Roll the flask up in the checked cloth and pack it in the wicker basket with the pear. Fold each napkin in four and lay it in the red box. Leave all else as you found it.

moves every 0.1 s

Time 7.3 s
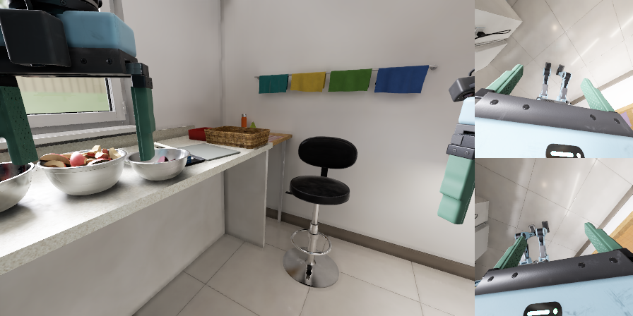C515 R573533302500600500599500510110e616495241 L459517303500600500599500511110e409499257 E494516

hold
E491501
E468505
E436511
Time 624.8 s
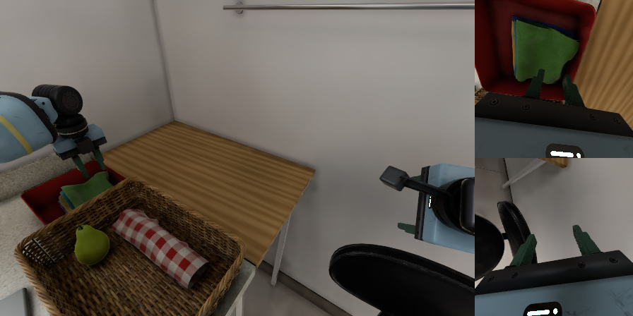C534 R579576318524571566524430567069e631527241 L394598371500600500562500579036e383552295 E510535

L499465494
L499477496
hold
hold
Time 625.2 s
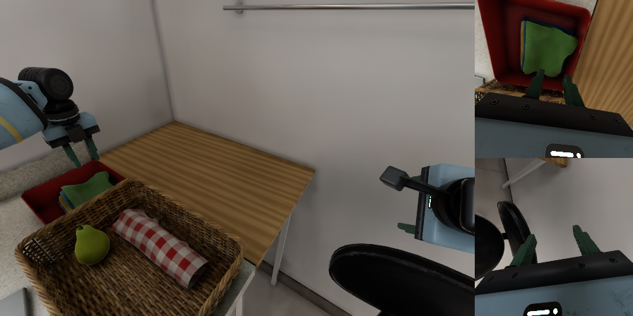C534 R579576318524571566524430567069e631527241 L394590370500600500562500579036e382549295 E510535

hold
hold
L501495498500500501504
L501489496501501501514
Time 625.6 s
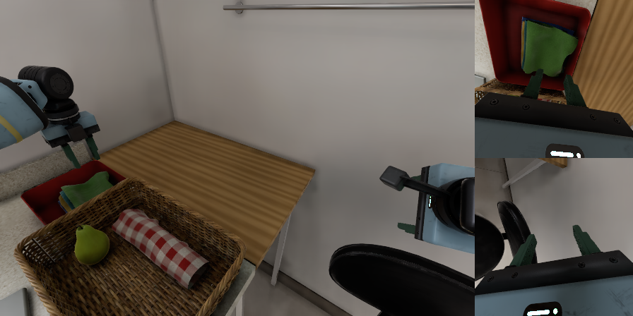C534 R579576318524571566524430567069e631527241 L394588369500600500562500579046e382549294 E510535

L502481493502503502500
L503475490502504502512
L504472488502505502500
L506472487502505503509e492489491
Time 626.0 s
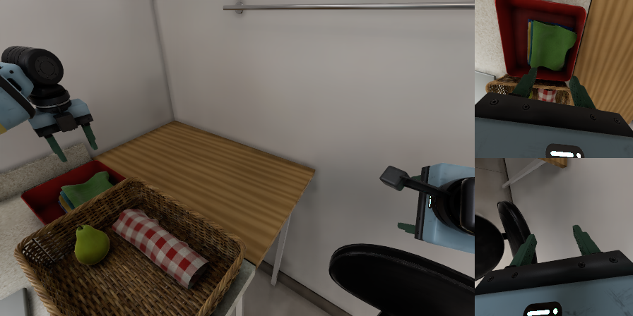C534 R579576318524571566524429567069e631527241 L395579365497600503566500575062e379546292 E510535

L508474486502506503500
L509478485502506503507
L510480484503507503500
L512481483503507503507
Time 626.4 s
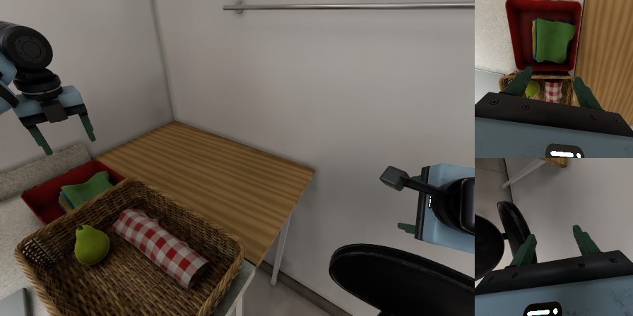C534 R579576318524571566524430567069e631527241 L400567358492599509574500567084e376542288 E510535

L514482483504508503500e493493492
L516483482504508503506e493489491
L518484480503509503500e493490490
L519486479503509503507e495493493
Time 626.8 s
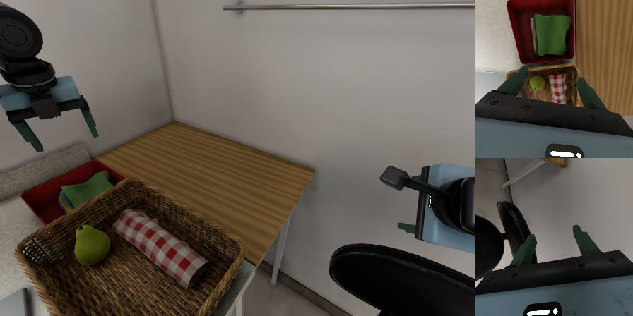C534 R579576318524571566524429567069e631527241 L407560349489598516582500557097e372539284 E510535

L521488478504510502500e494491491
L521490480504510502500e495491492
L516493484503507502500
L510498490501504501500
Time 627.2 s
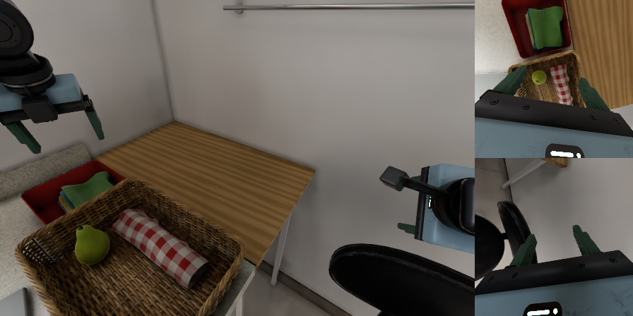C534 R579576318524571566524430567069e631527241 L415556341488597523589500546098e370536281 E510535

L505498496500502500500
L501500499500501500503
L500500500
hold
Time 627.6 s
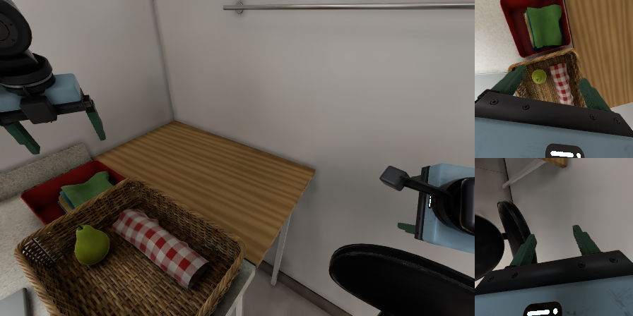C534 R579576318524571566524429567069e631527241 L416556341488597523589500545101e370535281 E510535

hold
hold
hold
hold
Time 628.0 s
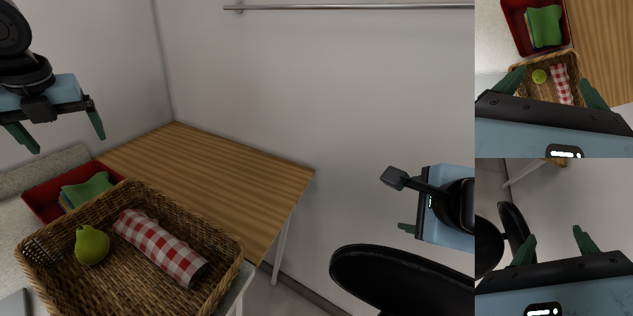C534 R579576318524571566524429567069e631527241 L416556341488597523589500545101e370535281 E510535

hold
hold
